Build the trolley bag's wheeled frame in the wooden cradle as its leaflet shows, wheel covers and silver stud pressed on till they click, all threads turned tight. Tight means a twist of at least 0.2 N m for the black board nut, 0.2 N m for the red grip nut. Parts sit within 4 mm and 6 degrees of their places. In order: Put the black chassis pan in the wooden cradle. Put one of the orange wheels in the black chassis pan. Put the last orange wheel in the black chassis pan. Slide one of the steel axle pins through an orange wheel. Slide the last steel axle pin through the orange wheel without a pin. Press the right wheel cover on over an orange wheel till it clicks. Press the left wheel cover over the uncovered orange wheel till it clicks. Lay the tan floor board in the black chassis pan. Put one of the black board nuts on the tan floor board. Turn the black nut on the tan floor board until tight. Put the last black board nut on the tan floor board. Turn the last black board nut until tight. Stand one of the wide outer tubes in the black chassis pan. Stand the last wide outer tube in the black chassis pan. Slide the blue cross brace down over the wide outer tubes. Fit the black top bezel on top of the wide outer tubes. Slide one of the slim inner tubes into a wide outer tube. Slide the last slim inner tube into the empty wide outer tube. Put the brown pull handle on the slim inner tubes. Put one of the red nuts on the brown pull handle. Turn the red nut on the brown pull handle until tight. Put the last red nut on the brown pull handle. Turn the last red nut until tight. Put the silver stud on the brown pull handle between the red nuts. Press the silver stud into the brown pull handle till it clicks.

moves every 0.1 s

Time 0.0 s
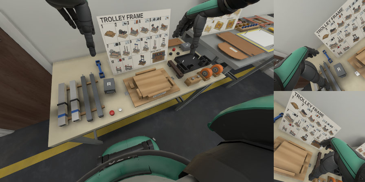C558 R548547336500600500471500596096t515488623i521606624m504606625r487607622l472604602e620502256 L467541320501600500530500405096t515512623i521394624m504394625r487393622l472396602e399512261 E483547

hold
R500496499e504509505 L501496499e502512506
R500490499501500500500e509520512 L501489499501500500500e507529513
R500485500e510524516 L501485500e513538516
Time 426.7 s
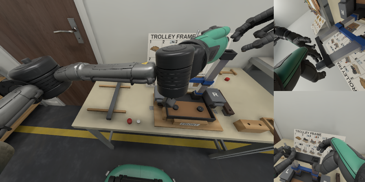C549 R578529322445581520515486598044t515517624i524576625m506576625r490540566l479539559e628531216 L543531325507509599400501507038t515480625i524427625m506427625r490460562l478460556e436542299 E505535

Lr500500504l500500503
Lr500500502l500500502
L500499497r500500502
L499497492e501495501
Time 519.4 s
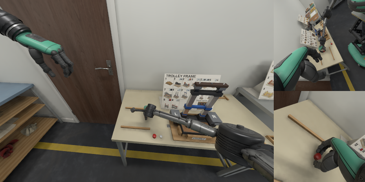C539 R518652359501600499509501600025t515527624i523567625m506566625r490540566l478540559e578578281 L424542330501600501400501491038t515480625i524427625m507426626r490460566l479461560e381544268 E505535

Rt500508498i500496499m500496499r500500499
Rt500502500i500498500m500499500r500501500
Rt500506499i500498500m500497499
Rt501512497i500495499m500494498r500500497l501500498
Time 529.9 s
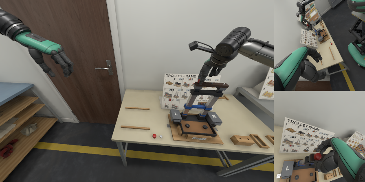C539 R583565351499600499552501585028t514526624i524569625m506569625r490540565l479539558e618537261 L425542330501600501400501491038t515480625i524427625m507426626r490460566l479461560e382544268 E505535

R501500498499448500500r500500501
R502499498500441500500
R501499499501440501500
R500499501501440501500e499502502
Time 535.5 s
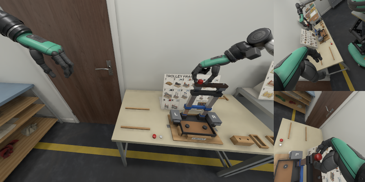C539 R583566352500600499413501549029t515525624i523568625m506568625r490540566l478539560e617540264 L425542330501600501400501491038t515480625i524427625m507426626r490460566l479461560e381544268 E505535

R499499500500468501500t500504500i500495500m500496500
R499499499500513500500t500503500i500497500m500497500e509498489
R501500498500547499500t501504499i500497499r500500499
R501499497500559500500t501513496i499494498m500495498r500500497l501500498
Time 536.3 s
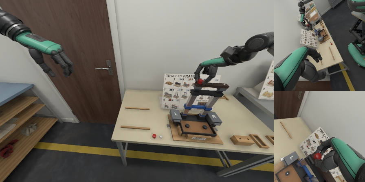C539 R584566351499600498476502597016t514532623i524563625m506563624r490540562l479540556e622539253 L424542330501600501400501491038t515480625i524427625m507426626r490460566l479461560e381544268 E505535

R499498500501561500500t501508498i499495499m500496499r500500499l500499500
R499498500501560499500t500500499i501500499m501500500r500500502l500500501
R499499501501532499500t500499500i500501499m500501500r500500502
R499499501500487499500t501499500i500502500m500502500
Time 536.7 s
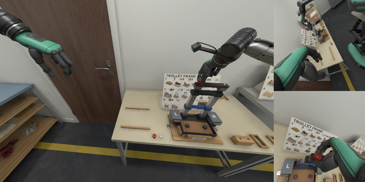C539 R583565351499600500545501589020t513529623i524564625m506564625r490540563l479540557e619536259 L425542330501600501400501491038t515480625i524427625m507426626r490460566l479461560e381544268 E505535

R501499499499454500500t501499500i500503500m500502500
R502499498500442500500t501498500i500503500m500503500
R502499499501440500500t500498500e505502489
R501499500501440500500
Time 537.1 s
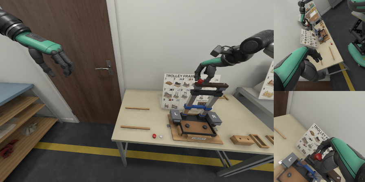C539 R583566351500600498477502597025t514528623i524567625m506567625r490540563l479540557e622538254 L424542330501600501400501491038t515480625i524427625m507426626r490460566l479461560e381544268 E505535

R500498501500440501500t500498500i500501500m500501500r500500501l500500501
R499500501500440501500t501499501i500502501m500501501r500500503l500499503
R500500501500439501500t501503501i500497501m500497501
R500500501500440500500
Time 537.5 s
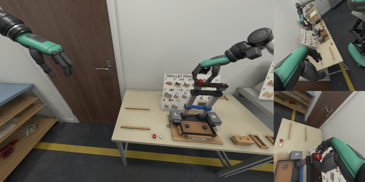C539 R584566351500600499413500549026t515527624i524568626m506568625r490540566l478539559e617540263 L425542330501600501400501491038t515480625i524427625m507426626r490460566l479461560e381544268 E505535

R499499500500468501500t500501500i499499500m500499500
R499499500500513500500t501509498i499495499m500495498r500501499l501501499e508499490
R501500498499547499500t501515496i499492498m500493497r500500497l501500497
R501499497500559500500t502518494i499490497m500491497r500500497l501500497
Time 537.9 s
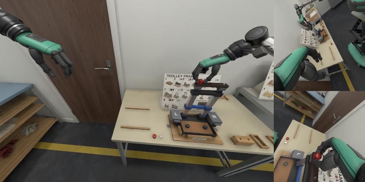C539 R584565351501600499412501548018t514531624i524564625m506564625r490540565l479539559e617539263 L424542330501600501400501491038t515480625i524427625m507426626r490460566l479461560e382544267 E505535

R499499498501561501500t502516495i499492497r500500497l501500497
R498499500501560501500t503514496i499493498r500500497l501500497e514492472
R498499501501560500500t503513496i499494498m500493497r500500497
R498499501500560500500t503511497i499495499m500494498l500500498
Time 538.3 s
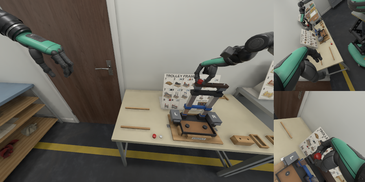C539 R584565351500600498476502597017t515531624i524563625m506564625r490540561l480539555e623537253 L425542330501600501400501491038t515480625i524427625m507426626r490460566l479461560e381544268 E505535

R498499501501561500500t501505498i499497499m500497499r500501500l500500499
R499499500501560500500t499500500i500499500m499500500r500500502l500500501
R500499501501546499500t499499500i500501500m500501500
R500499501500524499500t500499500i500502500m500502500r500500501
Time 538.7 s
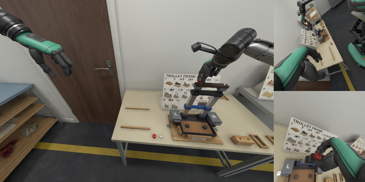C539 R583565351499600500550501586020t513529624i524564625m506565625r491540562l479539555e619536260 L425542330501600501400501491038t515480625i524427625m507426626r490460566l479461560e381544268 E505535

Rt501499500i500503500m500502500
Rt501497500i500504500m500503500
Rm500503500
Rt500497500r500500501l500500502
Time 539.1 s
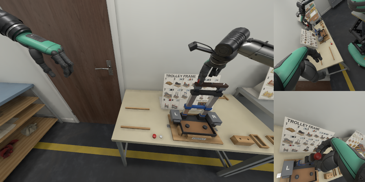C539 R583565351499600499556501583026t514527624i524568625m506568625r491540562l479539555e618536262 L424542330501600501400501491038t515480625i524427625m507426626r490460566l479461560e381544268 E505535

Rt500497500i500501500r500500502
R499499500500486500500t501498500i500501500m500501500e506498490
R500500500500464500500r499500502l500500502
R501500499500447500500
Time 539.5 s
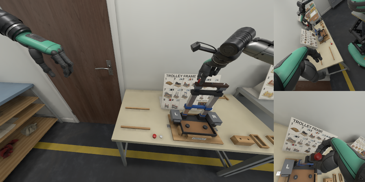C539 R583565351500600499537501593030t515525624i524569625m506570625r490540564l479539558e620535258 L425542330501600501400501491038t515480625i524427625m507426626r490460566l479461560e382544268 E505535

R502500498500441500500r500500502l500500502
R501499499501440501500t500499500
R500499500501439501500
R500499501501439501500
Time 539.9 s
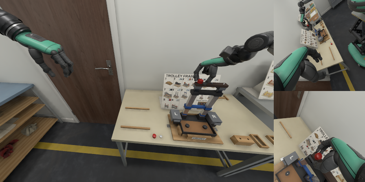C539 R583565351500600498458501591031t515524624i524570625m506570625r490540566l479539559e622538254 L424542330501600501400501491038t515480625i524427625m507426626r490460566l479461560e381544268 E505535

R500499501500440501500e485501528
R500500501500440501500t500504500i500495500m500495500
R500499501500440501500
R499500500500468501500t500504500i500495500m500495500
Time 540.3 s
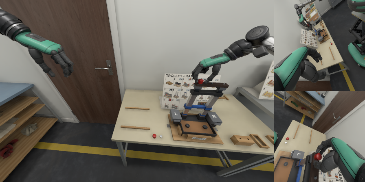C539 R583565351500600499405500530025t515527624i524566625m506566625r490540566l479539560e614538268 L424542330501600501400501491038t515480625i524427625m507426626r490460566l479461560e381544268 E505535

R499500500500513500500t500504500m500497500
R501500498500547499500t500501500i500499500m500499500
R501499497500559500500t501511497i499495498m500495498r500501498l500500499e527496458
R500499497500560501500t502520494i498490497m499490496r500500497l501500497
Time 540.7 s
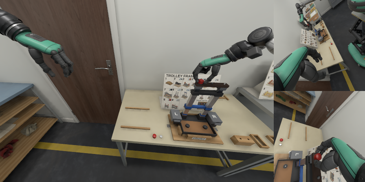C539 R584565351501600499424501565019t515530624i524563625m507564625r490540565l479539559e619539259 L424542330501600501400501491038t515480625i524427625m507426626r490460566l479461560e381544268 E505535

R498499500501560501500t502520493i498491497m499489495
R497499501501560500500t502518494r500500497l501501497
R498499501501561500500t502515495i499493498m500490496l500500498
R499499500501561500500t501507498i500497499m500495498r500500499l500500499
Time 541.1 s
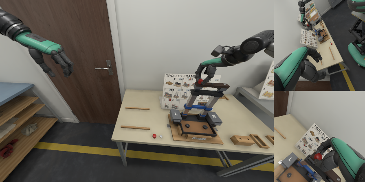C539 R583565351499600498497502600016t515531624i523561624m506563625r491540562l479540556e622537253 L425542330501600501400501491038t515480625i524427625m507426626r490460566l479461560e381544268 E505535

R499499500501560500500t500499500i501500500m500500501r500500502l500500501e487492525
R500499501501532499500i500501500m500501500l500500502
R500499501500487499500t500499500i500502500m500502500
R501500500499454499500t500499500i499503500m500502499
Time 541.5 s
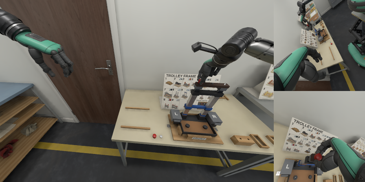C539 R583565351499600499536501593020t515529624i523563625m506565625r491540563l479539557e621535257 L425542330501600501400501491038t515480625i524427625m507426626r490460566l479461560e382544268 E505535

R502499498500442500500t500497500i500503500m500503500
R502499498500440501500i500503500m500503500
R501499500501440501500
R499499501501439501500t500499500i500502500r500500501
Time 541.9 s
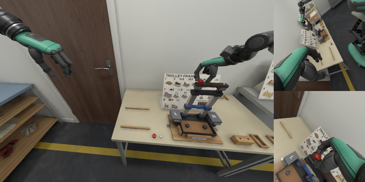C539 R583565351500600498458501591026t514526624i523566625m506569625r491540564l479539557e622538254 L424541330501600501400501491038t515480625i524427625m507426626r490460566l479461560e381544268 E505535

R499499501500439501500i500502501r499500503l500500502e484502530
R500499501500439501500t501504501i500498501m500495500
R500499501500440500500
R499501500500469500500i500495500m500495500
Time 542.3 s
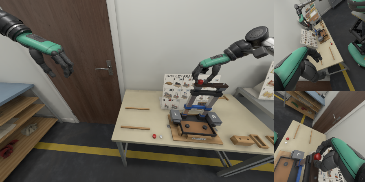C539 R584566351500600499404500529022t515529625i523566626m506565625r490540566l478539559e614539268 L425542330501600501400501491038t515480625i524427625m507426626r490460566l479461560e381544268 E505535

R499500500500513500500t500504499i500497499m500498499r500500499
R501500498500547500500t500510497i500495498m500496498r500500497l501500498e527500463
R501499497500559501500t501512496i499495498m500495498
R500499498500560501500t502510497r500500497l501500497
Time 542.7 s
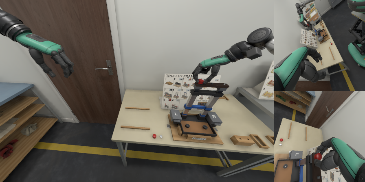C539 R584566351500600499424501565017t514531624i523562625m506565625r490540564l479539558e619538259 L424542330501600501400501491038t515480625i524427625m507426626r490460566l479461560e381544268 E505535

R498499500500559501500m500494498r500500497
R497499501501558500500t502511497i500495499m499493498r500500497l501500498
R498499501501559500500r500500497l500500498e500492500
R499499500501560500500t501506499i500498500m500497499r500500499l500500499
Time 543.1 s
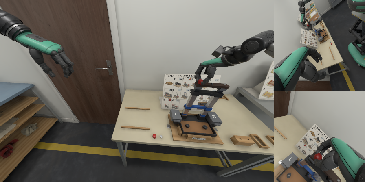C539 R583565351499600499495501600017t515531624i524562625m506564625r490540561l479539555e623536253 L424542330501600501400501491038t515480625i524427625m507426626r490460566l479461560e381544268 E505535

R500499500500561500500t499500500i499501500m501500500r500500502l500500501
R500499501500548499500t500499500i499502500m501501500r500500502
R499499501500526499500t500499500i500502500m500502500
R500499501500509499500t501499500i500503500m500502500
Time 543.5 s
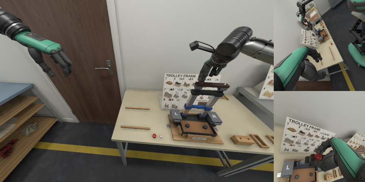C539 R583565351499600499555501584021t514529624i523564625m507566625r490540562l479539556e618534261 L425541329501600501400501491038t515480625i524427625m507426626r490460566l479461560e382544268 E505535

Rt501498500i500503500m500503500
Rt500497500i500503500m500503500
R500500499m500501500
hold
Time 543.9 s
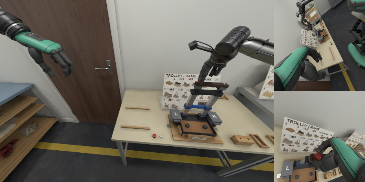C539 R583565351499600499556501583027t515527624i523567625m507569625r490540562l479539556e618534262 L424541330501600501400501491038t515480625i524427625m507426626r490460566l479461560e381544268 E505535

R499500500500487500500e505497491
R500500499500465500500
R501500499500448500500t500499500r500500501l500500501
R501500498500441500500t500498500i500501500m500501500r500500502l500500502
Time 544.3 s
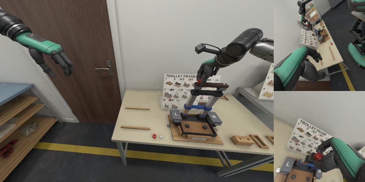C539 R583566351500600498520502598027t515526624i523568625m507569625r490540562l479539556e621535256 L425542330501600501400501491038t515480625i524427625m507426626r490460566l479461560e381544268 E505535

R501499500501440501500
R501499501501441501500i500501500r500500502l500500502
R500499501501442501500
R500499501501441501500i500501500
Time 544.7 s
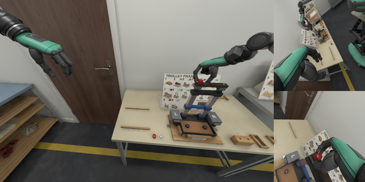C539 R583566351500600499442501582030t514525624i523569625m507570625r490540565l478539559e621538255 L424542330501600501400501491038t515480625i524427625m507426626r490460566l479461560e381544268 E505535

R500499500500440501500t501505500i500497500m500495500r500501501l501500501e479499536
R500499500500440501500
R500498500500461500500t500505500i500497500m500495500
R499500500500504500500i500496500
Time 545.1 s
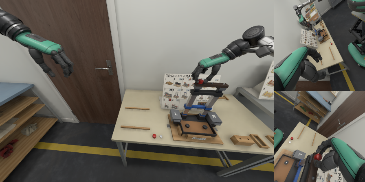C539 R583565351499600500402499521022t515529624i523566625m507565625r490540566l479539559e612537269 L424542330501600501400501491038t515480625i524427625m507426626r490460566l479461560e381544268 E505535

R500500499500541500500t501508498m499496499r500500499l500500499
R501499498500558500500t502518494i499493498m499492496r500500497l500500497
R500499498500560501500t503522492i499493497m499489495
R499499500501559501500t502516495i499495498m500490496r500500497l501500497e514492473
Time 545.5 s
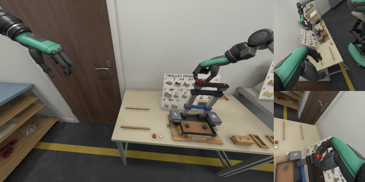C539 R583566351500600498436501577016t515533623i523562624m506565625r490540563l479539557e621538257 L424542330501600501400501491038t515480625i524427625m507426626r490460566l479461560e381544268 E505535

R498499501501558500500t501514496r500500497
R498499501501559500500l501501498
R498498500501560500500t501509497i500497499m499494498l500500499
R500498500500561500500t500502500i500499500m500499500r500500501l500500501
